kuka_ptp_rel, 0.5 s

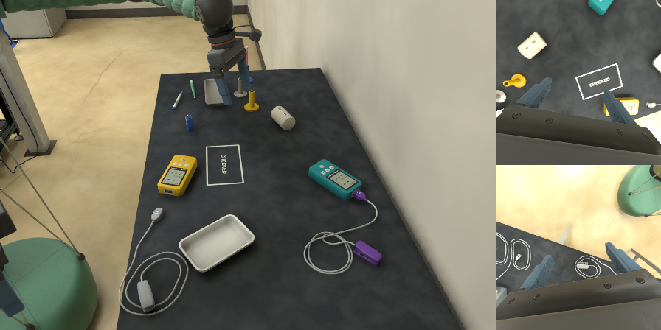R joints 23 108 -25 124 103 -80 -9, 512 -587 1065, 0 0 -100, -57 82 0, 98. L joints 87 25 -82 91 79 -83 33, 874 -25 1026, 22 -14 -96, -52 -85 0, 97. Torso joints 650. Camera 817 -920 1520, 7 76 -64, 100 -9 0

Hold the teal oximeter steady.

R: PTP_REL {A1 -4.09, A2 -13.24, A3 11.13, A4 -0.93, A5 -6.92, A6 -11.58, A7 -2.65}
R: GRIP(95.0)
L: PTP_REL {A1 -2.14, A2 -5.90, A3 0.18, A4 -11.82, A5 -1.02, A6 7.73, A7 -14.96}
L: GRIP(92.0)
